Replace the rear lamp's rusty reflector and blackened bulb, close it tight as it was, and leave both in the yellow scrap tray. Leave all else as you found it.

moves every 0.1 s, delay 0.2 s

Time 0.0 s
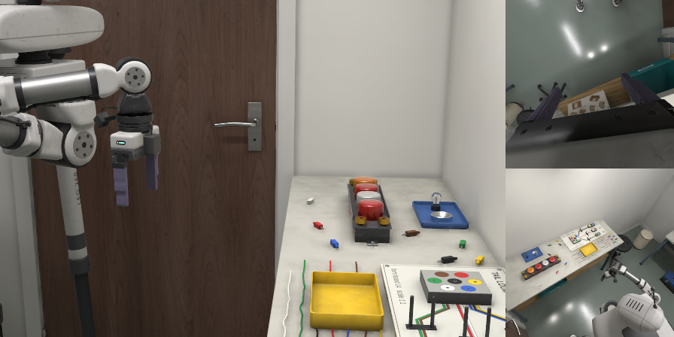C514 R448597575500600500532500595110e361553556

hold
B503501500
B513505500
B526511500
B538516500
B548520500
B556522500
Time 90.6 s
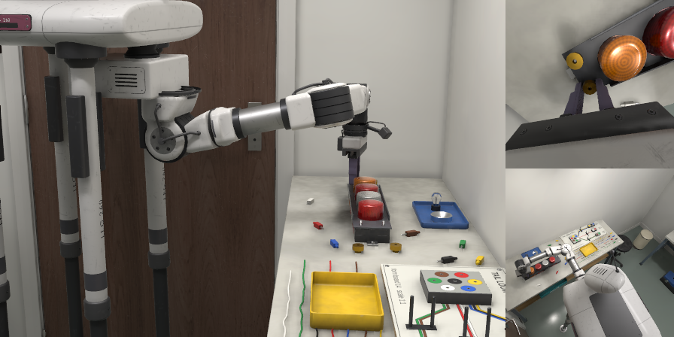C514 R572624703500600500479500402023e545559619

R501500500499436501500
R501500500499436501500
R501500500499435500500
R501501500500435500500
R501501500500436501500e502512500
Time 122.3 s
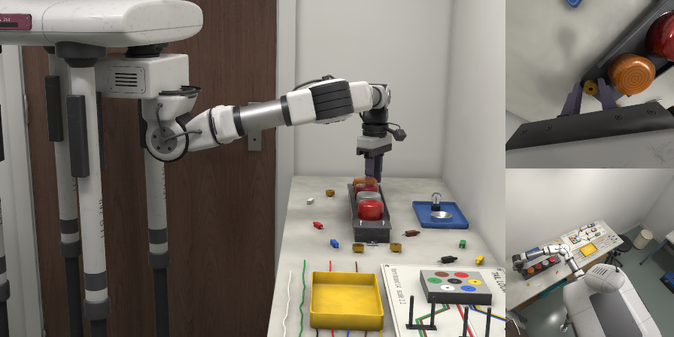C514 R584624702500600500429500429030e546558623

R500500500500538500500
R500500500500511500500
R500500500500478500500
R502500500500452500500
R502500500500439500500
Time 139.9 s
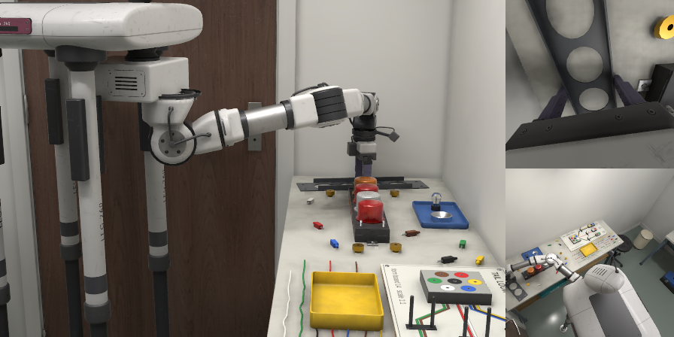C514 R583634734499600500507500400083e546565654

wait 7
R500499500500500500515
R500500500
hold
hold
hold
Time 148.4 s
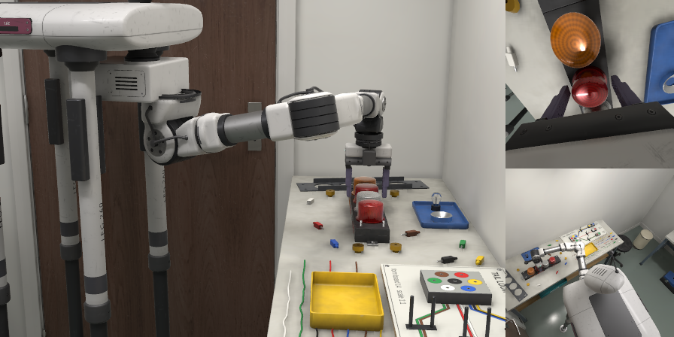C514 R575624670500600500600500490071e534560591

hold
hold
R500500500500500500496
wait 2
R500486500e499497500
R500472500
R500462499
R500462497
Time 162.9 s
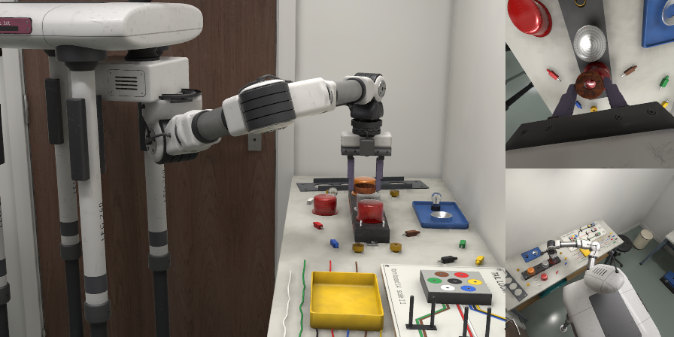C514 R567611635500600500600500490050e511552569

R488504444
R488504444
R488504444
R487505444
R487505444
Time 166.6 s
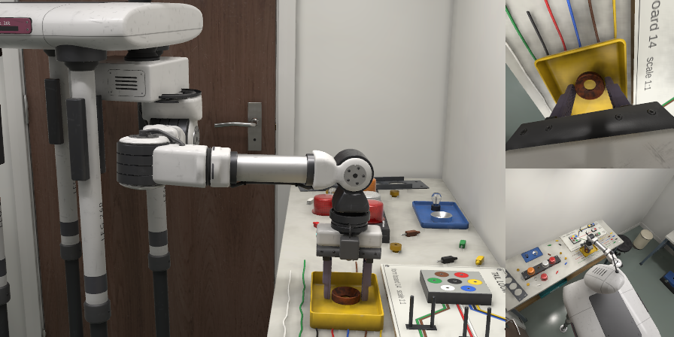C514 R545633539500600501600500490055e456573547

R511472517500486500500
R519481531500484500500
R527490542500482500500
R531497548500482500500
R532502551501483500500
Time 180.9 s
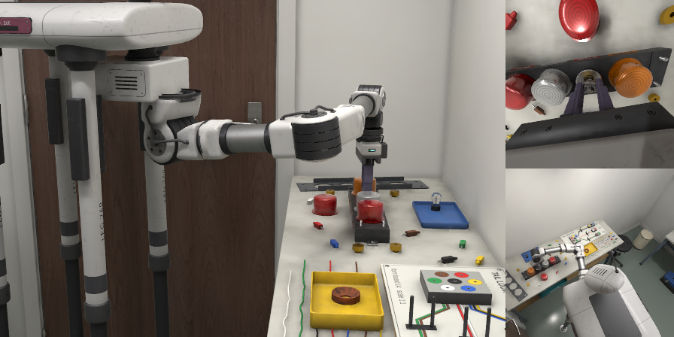C514 R575621670500600500501500600023e536571590

R500504501
hold
hold
R500503501500509500500
R500503501500521500500
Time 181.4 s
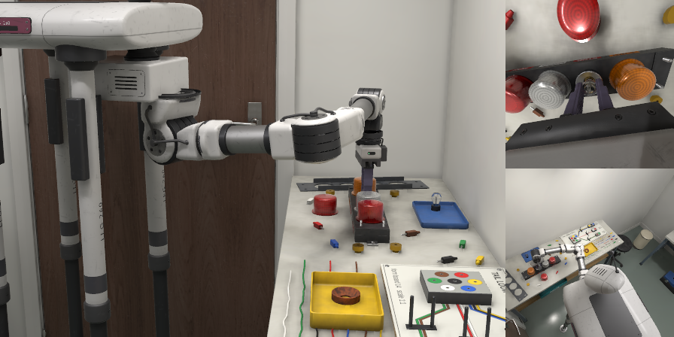C514 R575623670500600500501500600023e536571590

R500503501500535500500
R500503500500545500500
R500504500500551500500
R500504501500552500500
R500504501500552499500
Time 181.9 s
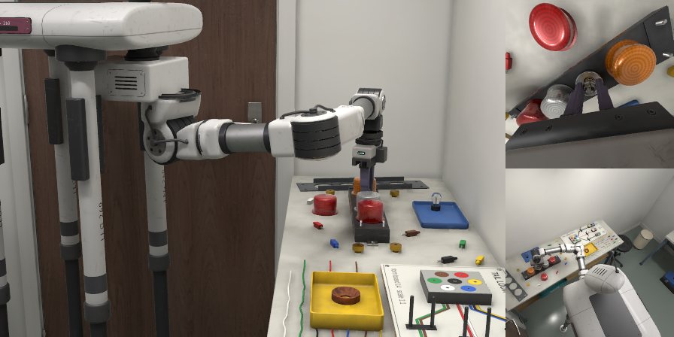C514 R575623670500600500551500586023e536570590

R500504501500552499500
R501504500500553499500
R501504500500549500500
R501504500500532500500
hold
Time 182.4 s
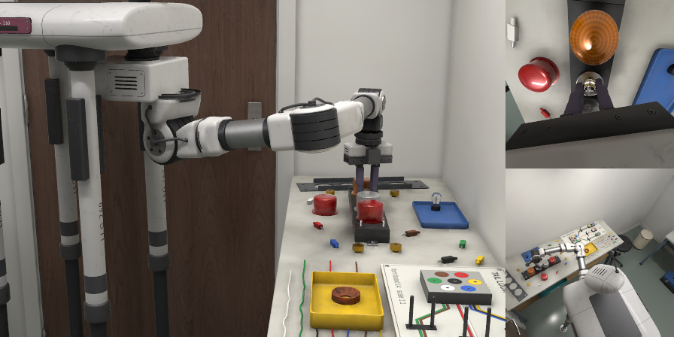C514 R575623670500600500599500511023e535566590

R500503500500504499500
hold
hold
R500500500500500500500
hold
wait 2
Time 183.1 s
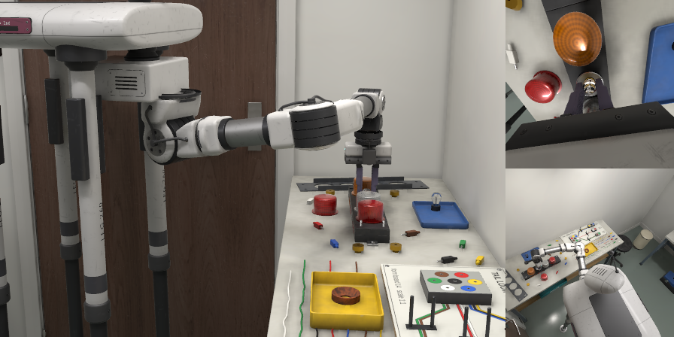C514 R575623670500600500600500493023e535565590

R500500500500500500514
hold
hold
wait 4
R500490500500501500500
R500477500
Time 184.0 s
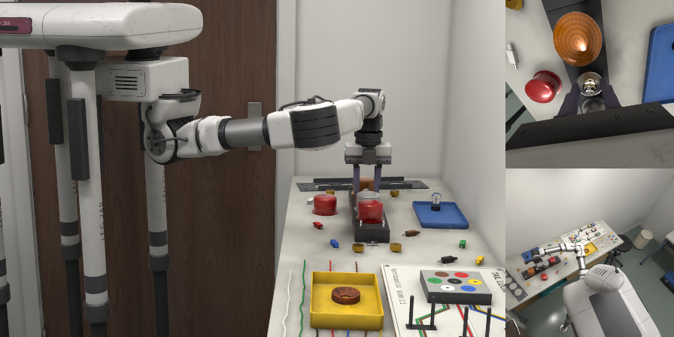C514 R575623670500600500600500493037e535565590

R496471500
R490475501500500501535
R478487502
R465500503500501500500
R457511503
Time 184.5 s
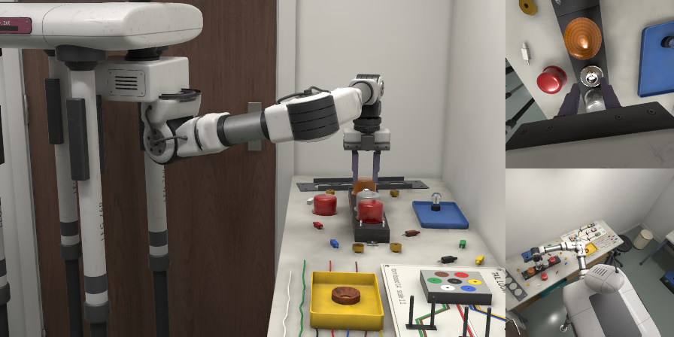C514 R573613670500600500600500492037e534560590

R455517503500501500500
R461521503
R471521502
R484514501
R494506500
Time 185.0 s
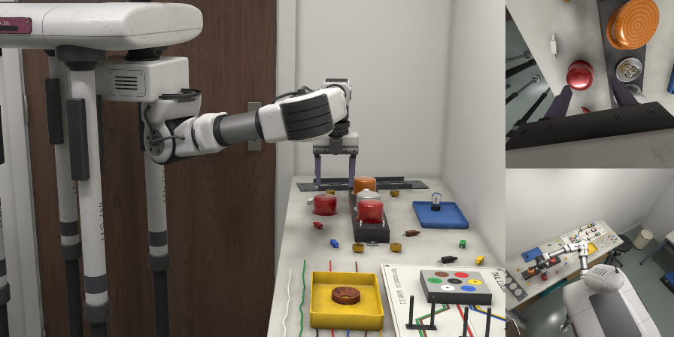C514 R553619672500600500600500491072e531560586

hold
hold
hold
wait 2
R501511500
R501522500
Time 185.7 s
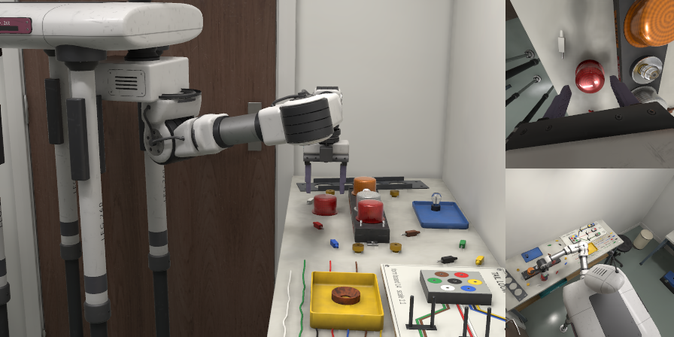C514 R549622672500600500600500491072e531561585

R501525500
R500519500
R500511500
hold
hold
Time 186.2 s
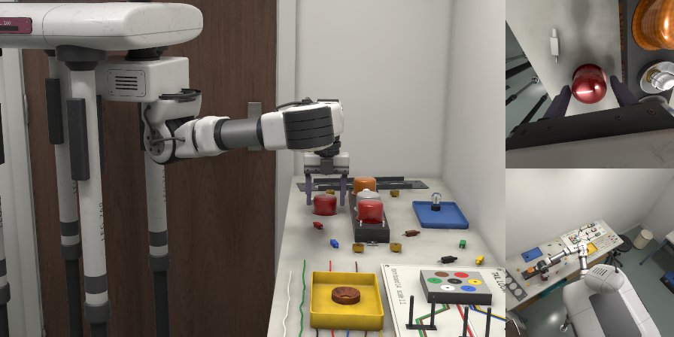C514 R549631672500600500600500491072e532565585

R500500500500501500482
hold
R500500500500500500500
hold
hold
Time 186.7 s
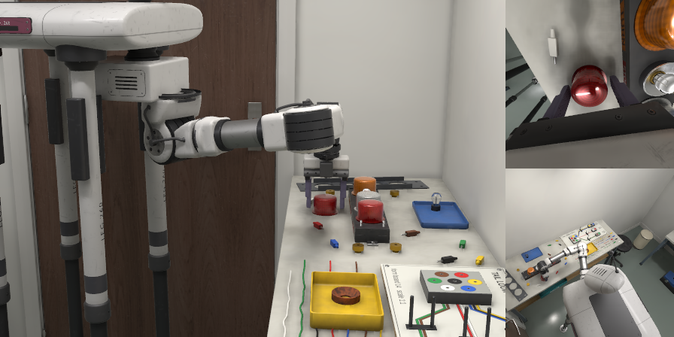C514 R549632672500600500599500490072e532566585

hold
hold
R500500500500500500495
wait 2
R500484500
R501468500
R510458499
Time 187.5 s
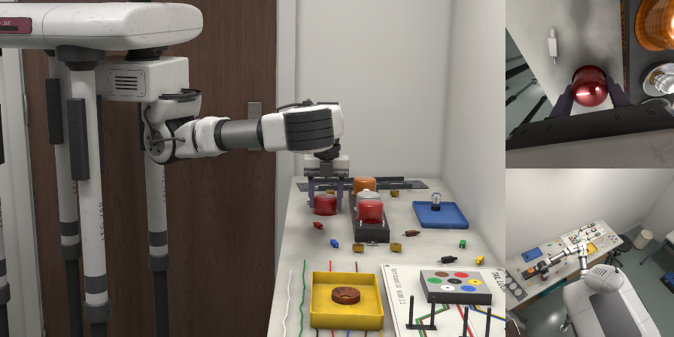C514 R549631672500600500600500490057e532566585

R520460498
R533465497
R542472497
R546482496
R542492497
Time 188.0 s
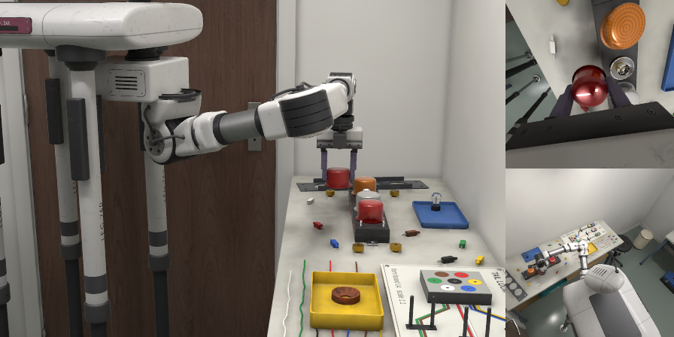C514 R559612671500600500600500490057e530558586

R529509498
R516523499e506516502
R506530499
R502530500
R499525500
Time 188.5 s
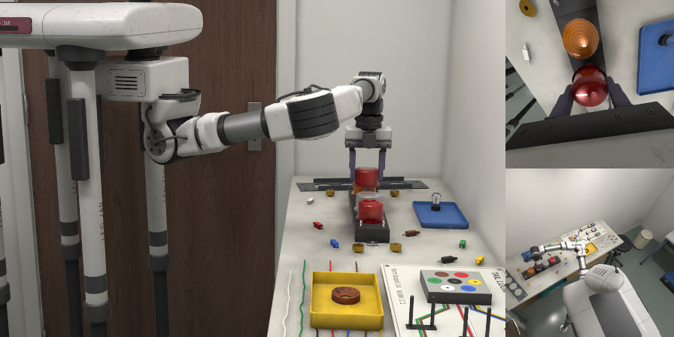C514 R574615670500600500600500490057e534560591

R500520500
R500511500
hold
hold
R499501500500500500519
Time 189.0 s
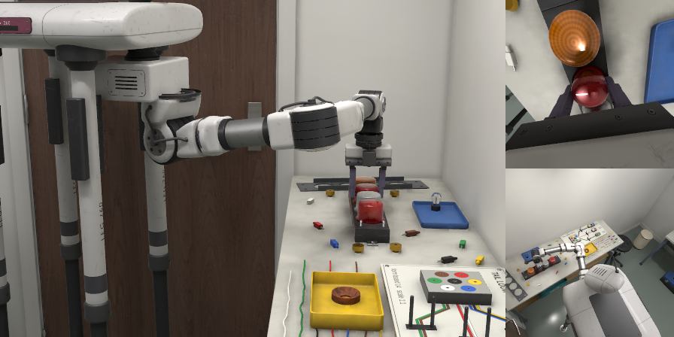C514 R575624670500600500600500490057e535565590

hold
hold
hold
R500501500
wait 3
R499500495
R498500485
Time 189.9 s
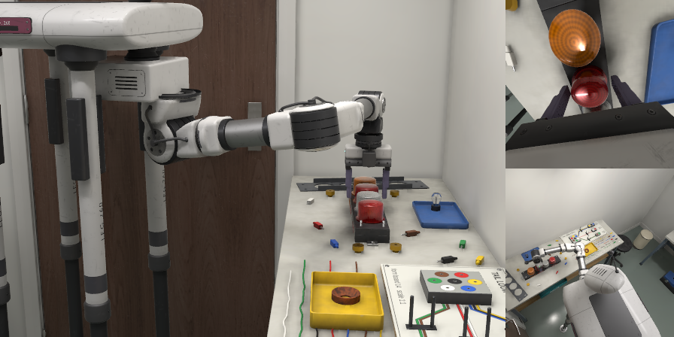C514 R575624670500600500600500490076e535566590

R498499474
R497498466
R497499466
R497499472
R498500482
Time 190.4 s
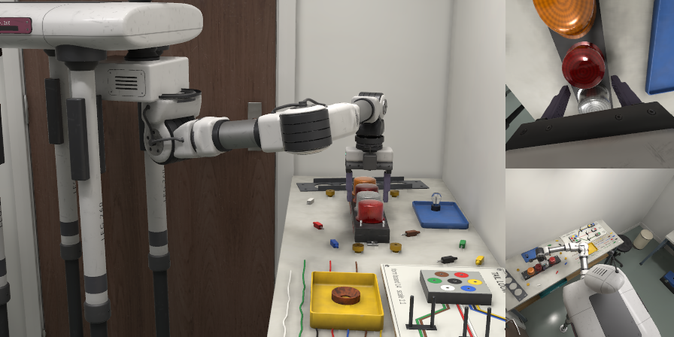C514 R574624661500600500600500490076e530565583

R499500492
R500500498
hold
R500500500500500500478
hold
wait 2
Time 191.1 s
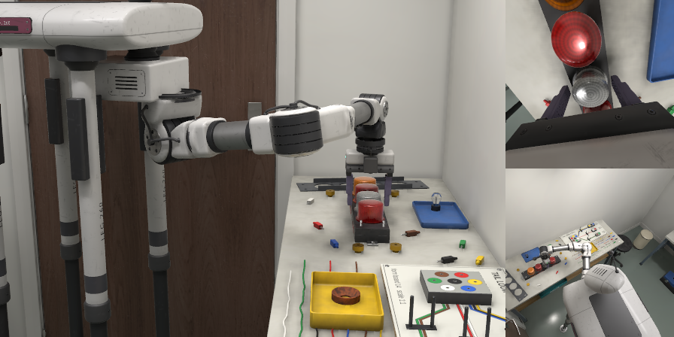C514 R573624652500600500600500490076e525565577

hold
hold
hold
R500500500500500501496
hold
R500500500500500500500
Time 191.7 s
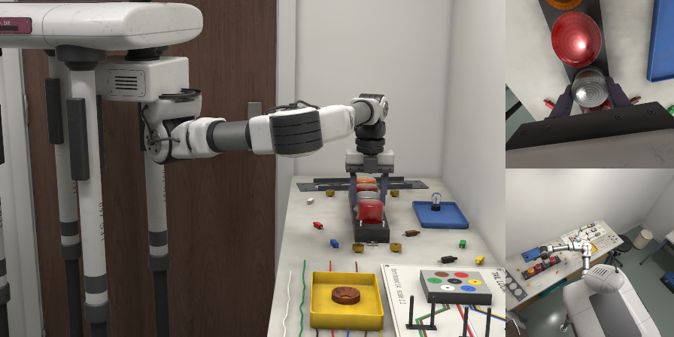C514 R573624652500600500600500490057e525565577

hold
hold
R501486500
R501472500
R500462499
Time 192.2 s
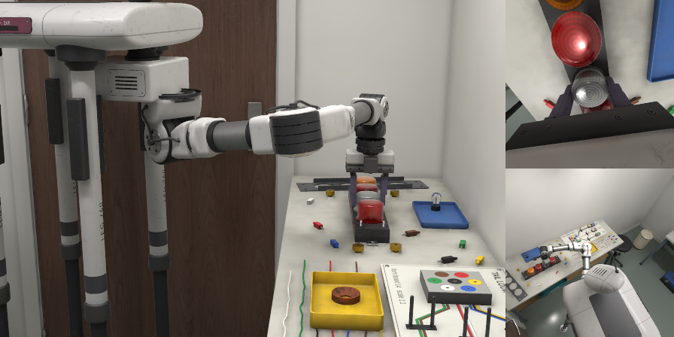C514 R573624652500600500600500490057e525565577

R499463497
R499473490
R499486482
R498499476
R498507476
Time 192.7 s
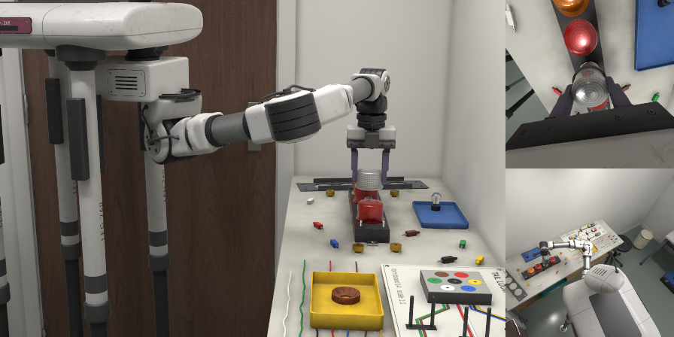C514 R572608651500600500600500490057e523558577

R498507484
hold
R500501500
hold
hold
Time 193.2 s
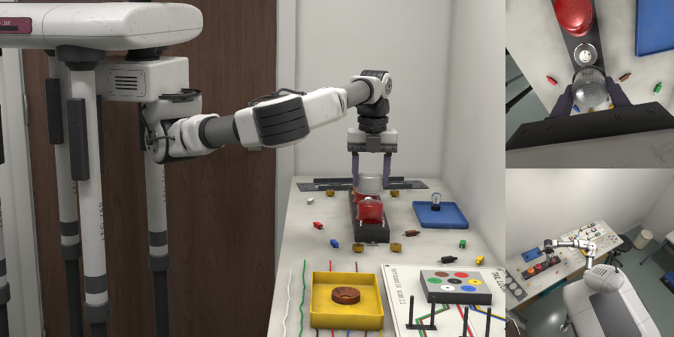C514 R572609642500600500600500490057e518559571

hold
R501495510
R502492520
R502497525
R502507522
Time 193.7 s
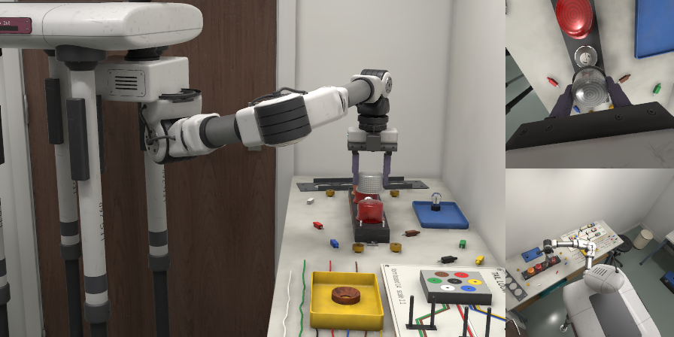C514 R572608644500600500600500490057e519559572

R501520515
R501530507
R500530502
R500524501
R500519500
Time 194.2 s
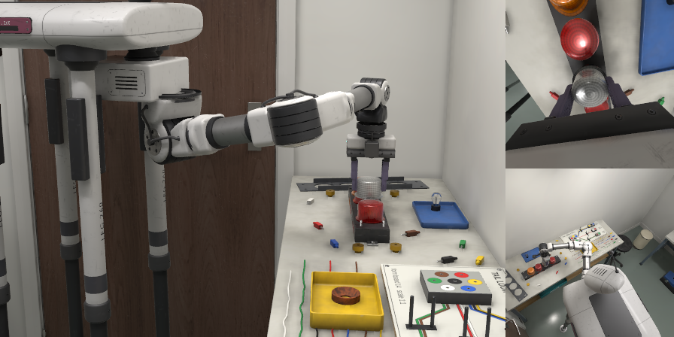C514 R573617652500600500600500490057e524561578

R500516500
R499509500
R500503500
hold
hold
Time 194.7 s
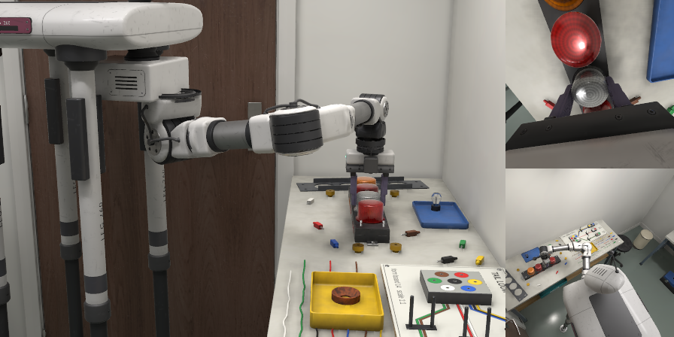C514 R573624653500600500600500490057e525565577

R500500500
hold
hold
hold
R500500500500500500519
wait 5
R500500496
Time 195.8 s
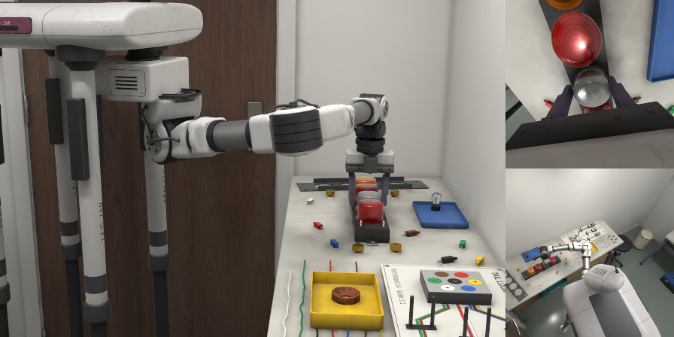C514 R573624653500600500600500490071e525565577

R499500486
R498500475
R498500467
R497500466
R497499470
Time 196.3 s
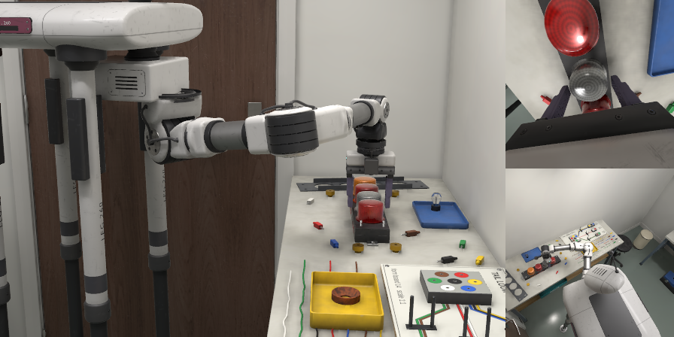C514 R572624647500600500600500490076e522565574

R498499478
R499500489
hold
hold
R500500500499500500478
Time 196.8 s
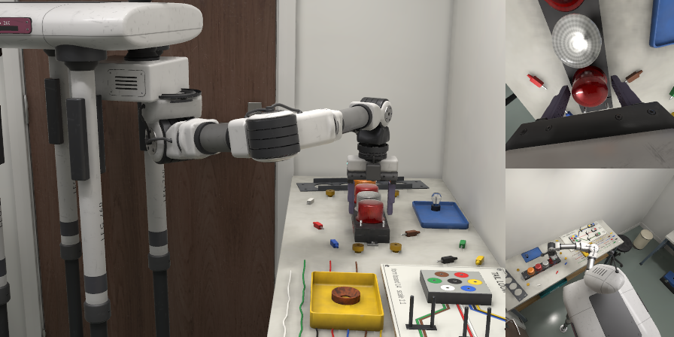C514 R571624635500600500600500490076e514565566

hold
hold
hold
hold
hold
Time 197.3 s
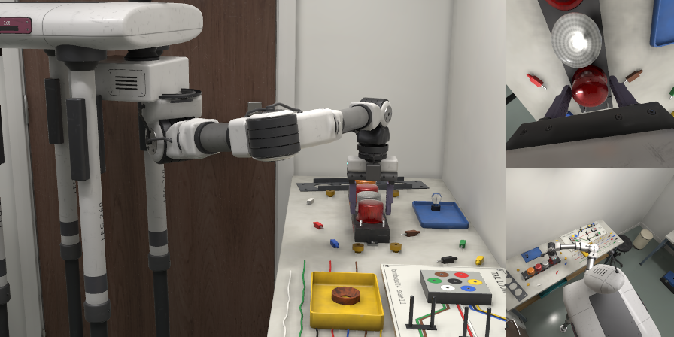C514 R571624635500600499600500490062e514565567

hold
R500500500500500500496
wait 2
R500482500
R500464500
R500455501501500500500
R497459504
R489472513
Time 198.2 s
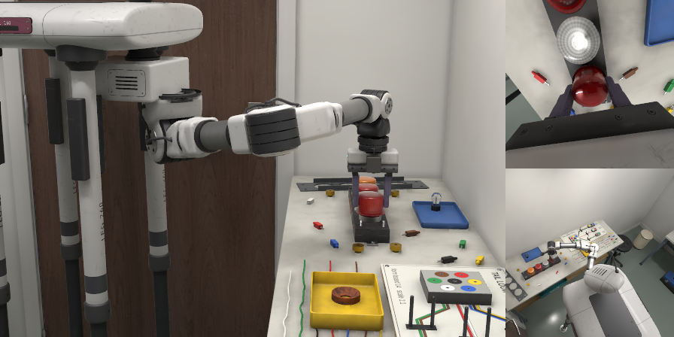C514 R571617635500600499600500490057e513562567

R480486524
R471501534
R466511539
R464519541
R466524539
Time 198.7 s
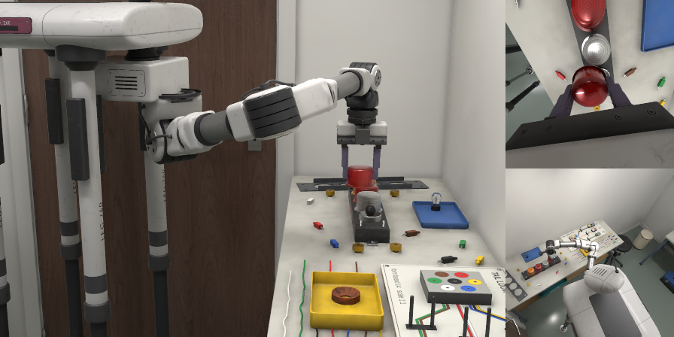C514 R564605643500600500600500490057e514555570

R473530531
R482535521
R491538510
R497537503
R499529500
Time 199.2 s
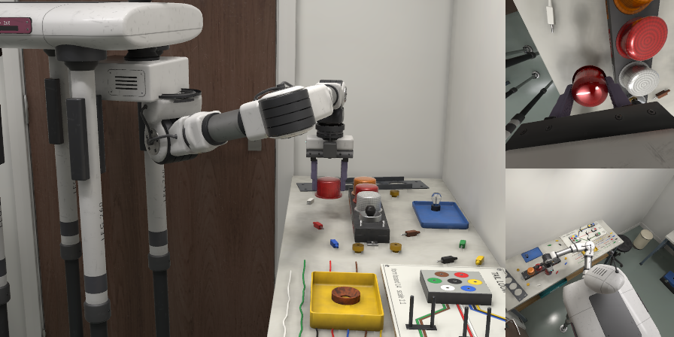C514 R549619660500600500600500490057e521557576

R500519500
R500509500
hold
hold
R500501499500500500510
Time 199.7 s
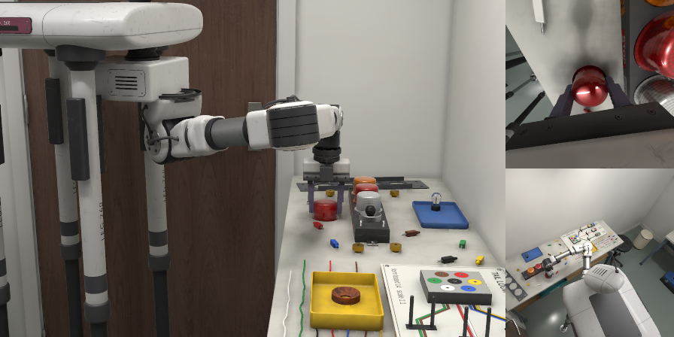C514 R548632662500600500600500490057e524562576

R500501499500500500505
hold
hold
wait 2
R500490500500500500510
R501476500
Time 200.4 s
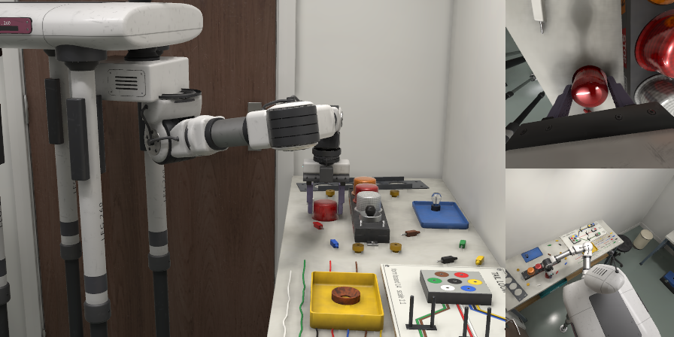C514 R548632661500600500600500490062e524562576

R501464500
R501460500
R506465493e493489497
R515474482
R525485472500501500465
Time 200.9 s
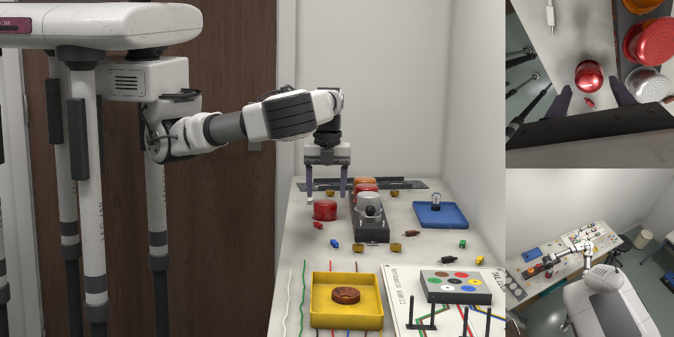C514 R548619661500600500600500490072e522556576

R531495464
R534501461
R535505459
R531508464
R524512472499500500500
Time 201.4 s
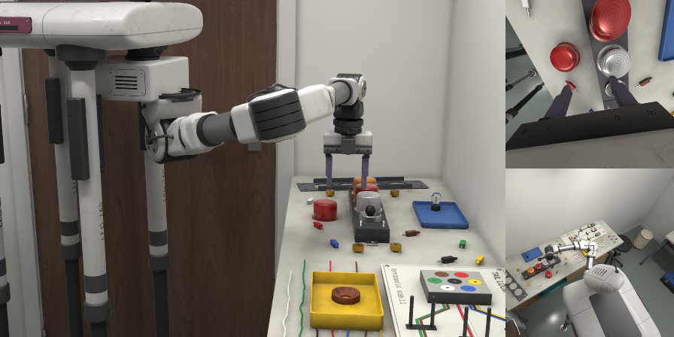C514 R560612647500600500599500490062e515557570

R515511482
R507506492
hold
hold
hold
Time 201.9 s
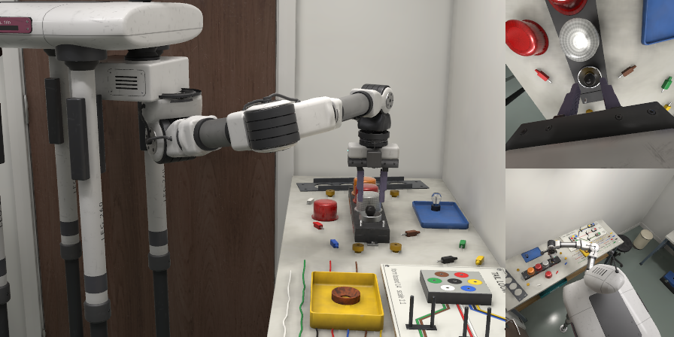C514 R571616634500600500599500490037e513561567

hold
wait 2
R500508500
R500515500500499500500
R500517500
R500513500501500500482
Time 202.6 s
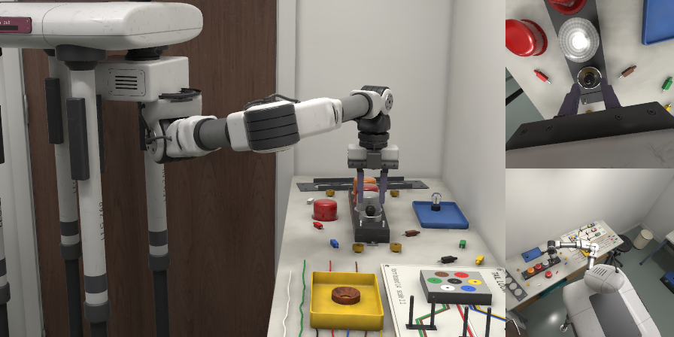C514 R571618634500600500599500490037e513561567

R499508500
R500503500500500500500
hold
hold
hold
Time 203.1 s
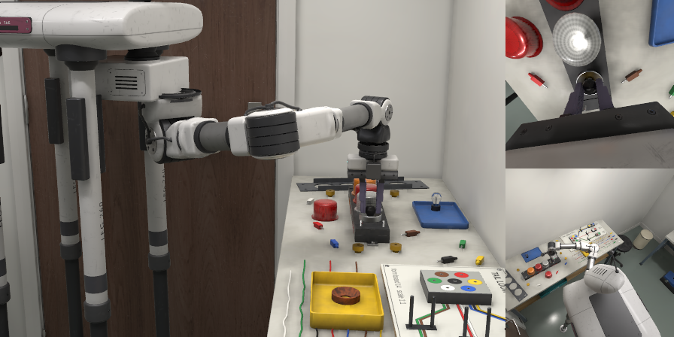C514 R571623634500600500600500490024e513564566

R500499500500496500494
R500498500500477500500
R500497500500455500500
R500496501500443501500
R500496501500441501500
R500496501501441501500e502513499
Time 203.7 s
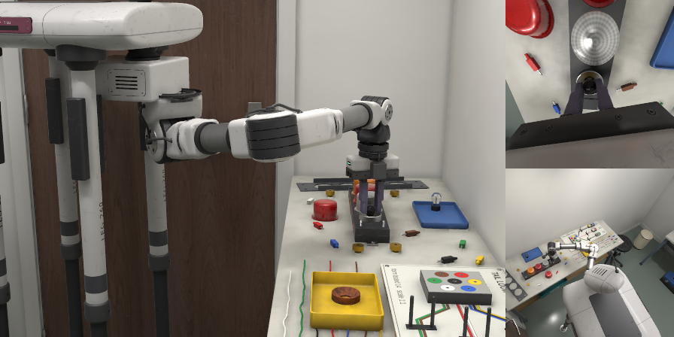C514 R571623634500600500595500531023e514565566

R499496500501441501500
R499496500500442501500
R499496500500447501500
R499495501500466501500
R499494500500486500500
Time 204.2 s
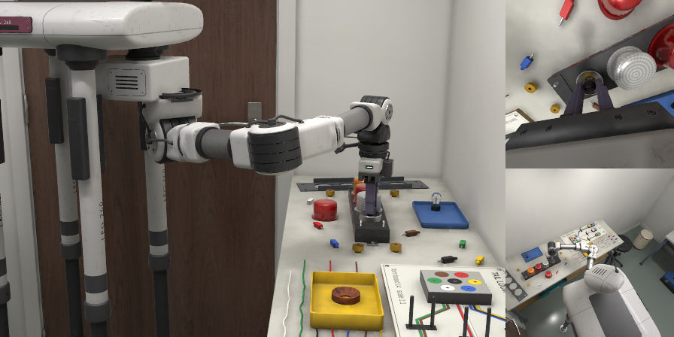C514 R571623634500600500522500598023e514571566

R500497500
hold
hold
hold
R500484500500502500500
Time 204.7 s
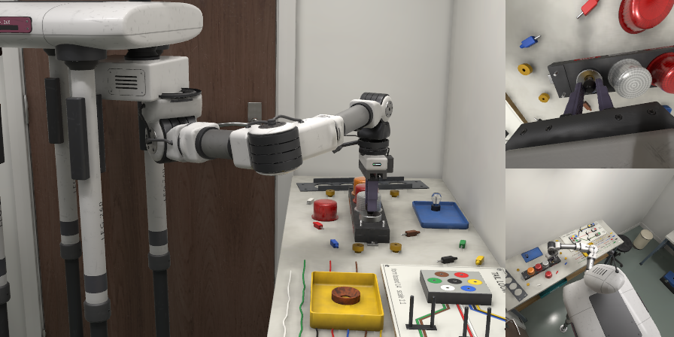C514 R571621635500600500501500600023e515571566

R500469499500503500500
R498464494500503500500
R496470485500504501500e487480496
R493481469500506501500e473479487
R490490456500507500500e464487480
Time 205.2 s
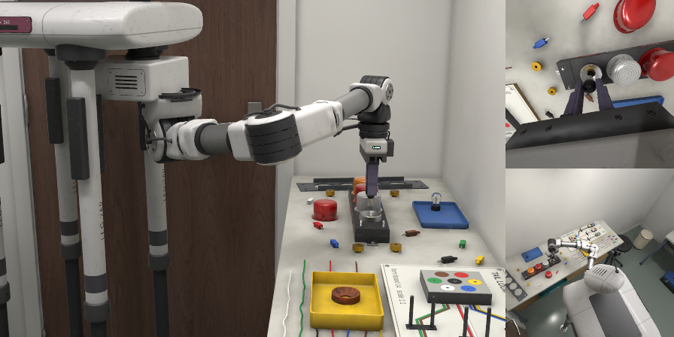C514 R570610633500600500504500600023e514566566

R487498447500507500500
R486504445500507500500
R487507445500507500500
R487506445500507500500
R486506445500507501500
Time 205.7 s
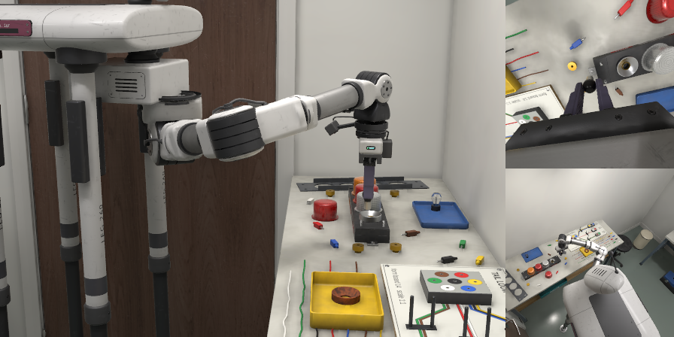C514 R565607609500600500517500599023e497562557

R486506445499507501500
R486506445499507500500
R486506445499507500500
R486506445500506500500
R487506445500506500500
